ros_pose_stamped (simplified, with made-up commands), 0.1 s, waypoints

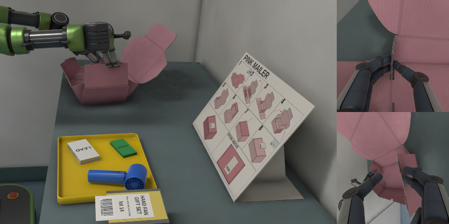R 543 -117 190, 37 58 -72, -4 -77 -64, 44, tips 0 -31 146, 12 31 147, -12 28 146. L 550 163 64, 72 0 -69, 3 -100 3, 0, tips 0 5 144, 12 -9 145, -12 -8 147. Base. Camera 294 -1364 584, 32 85 -43, 94 -32 9
right_pose: {position: {x: 0.5432, y: -0.1174, z: 0.1902}, orientation: {x: -0.925, y: 0.082, z: -0.169, w: 0.331}}
right_gripper: {position: 0.0438}
right_thumb: {thumb_x: 0.0000, thumb_y: -0.0315, thumb_z: 0.1456}
right_index: {index_x: 0.0115, index_y: 0.0310, index_z: 0.1468}
right_middle: {middle_x: -0.0115, middle_y: 0.0279, middle_z: 0.1464}
left_pose: {position: {x: 0.5504, y: 0.1634, z: 0.0643}, orientation: {x: 0.919, y: 0.018, z: 0.393, w: 0.007}}
left_gripper: {position: 0.0000}
left_thumb: {thumb_x: 0.0000, thumb_y: 0.0052, thumb_z: 0.1443}
left_index: {index_x: 0.0115, index_y: -0.0085, index_z: 0.1453}
left_middle: {middle_x: -0.0115, middle_y: -0.0084, middle_z: 0.1467}
base: {forward: 0.0000, left: 0.0000, turn_left: 0.000}

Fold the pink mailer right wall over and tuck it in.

right_pose: {position: {x: 0.5392, y: -0.0598, z: 0.1888}, orientation: {x: -0.943, y: 0.070, z: -0.160, w: 0.284}}
right_gripper: {position: 0.0449}
right_thumb: {thumb_x: 0.0000, thumb_y: -0.0314, thumb_z: 0.1459}
right_index: {index_x: 0.0115, index_y: 0.0313, index_z: 0.1470}
right_middle: {middle_x: -0.0115, middle_y: 0.0305, middle_z: 0.1465}
left_pose: {position: {x: 0.5483, y: 0.1621, z: 0.0571}, orientation: {x: 0.924, y: 0.016, z: 0.383, w: 0.011}}
left_thumb: {thumb_x: 0.0000, thumb_y: -0.0173, thumb_z: 0.1309}
left_index: {index_x: 0.0115, index_y: 0.0096, index_z: 0.1367}
left_middle: {middle_x: -0.0115, middle_y: 0.0146, middle_z: 0.1347}
base: {forward: 0.0000, left: -0.0002, turn_left: -0.001}
